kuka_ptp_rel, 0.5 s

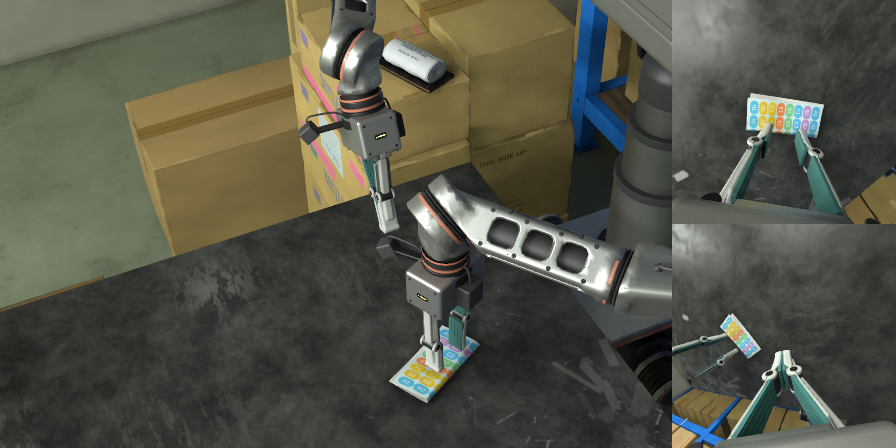R joints 86 13 -88 81 -110 82 -140, 570 54 121, -1 38 -93, 3 -93 -38, 0. L joints 68 40 -70 93 111 -116 25, 573 262 51, 0 0 -100, -89 -45 0, 40. Torso joints 290. Camera 988 1147 1227, -21 -70 -69, -93 36 -8

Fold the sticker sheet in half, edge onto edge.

R: GRIP(0.3)
L: PTP_REL {A1 -2.48, A2 -0.26, A3 -0.12, A4 -0.97, A5 -3.88, A6 2.80, A7 -0.61}
L: GRIP(34.7)
